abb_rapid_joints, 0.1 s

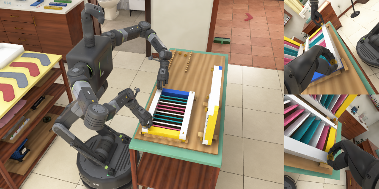R joints 92 52 -114 135 35 -80 106, 384 -187 76, 0 0 -100, 98 -19 0, 16, tips 13 31 124, 24 63 125, 6 63 124, -10 42 56, -22 41 51. L joints 82 63 -96 110 110 -50 -53, 387 195 75, 0 -1 -100, -5 100 -1, 15, tips 22 -32 123, 23 -65 125, 5 -60 124, -10 -42 56, -22 -41 51. Torso joints 293. Base. Camera 697 -1221 1171, -23 74 -63, 96 28 -3
T_ROB_R: MoveAbsJ [92.4,51.7,-114.4,135.2,34.9,-80.5,106.0], vmax, fine, tool0;
T_ROB_R: g_MoveTo 16.5;
T_ROB_R: Set_thumb [13.4,31.4,123.6];
T_ROB_R: Set_index [24.0,62.9,124.6];
T_ROB_R: Set_middle [6.0,62.9,124.4];
T_ROB_R: Set_ring [-10.4,42.0,56.4];
T_ROB_R: Set_little [-21.7,41.5,51.4];
T_ROB_L: MoveAbsJ [82.1,63.3,-96.4,110.0,109.8,-50.1,-52.7], vmax, fine, tool0;
T_ROB_L: g_MoveTo 15.0;
T_ROB_L: Set_thumb [22.5,-32.3,123.4];
T_ROB_L: Set_index [23.4,-64.6,125.1];
T_ROB_L: Set_middle [5.0,-60.0,123.8];
T_ROB_L: Set_ring [-10.1,-42.2,56.3];
T_ROB_L: Set_little [-21.8,-41.4,51.2];
Set_torso [293.2];
Set_base [0.0,0.0,0.0];

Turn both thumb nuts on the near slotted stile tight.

T_ROB_R: MoveAbsJ [91.6,47.6,-112.7,134.1,38.6,-88.9,116.2], vmax, fine, tool0;
T_ROB_R: g_MoveTo 1.4;
T_ROB_R: Set_thumb [20.8,61.6,110.5];
T_ROB_R: Set_index [21.3,47.9,118.8];
T_ROB_R: Set_middle [5.8,47.8,117.4];
T_ROB_R: Set_ring [-10.1,41.9,56.4];
T_ROB_R: Set_little [-21.3,41.5,51.2];
T_ROB_L: MoveAbsJ [81.7,60.5,-94.7,106.3,114.4,-57.5,-64.6], vmax, fine, tool0;
T_ROB_L: g_MoveTo 0.3;
T_ROB_L: Set_thumb [10.6,-60.2,111.4];
T_ROB_L: Set_index [21.4,-47.7,119.6];
T_ROB_L: Set_middle [5.6,-50.9,119.4];
T_ROB_L: Set_ring [-10.6,-42.7,55.7];
T_ROB_L: Set_little [-21.2,-40.6,51.9];
Set_torso [292.0];
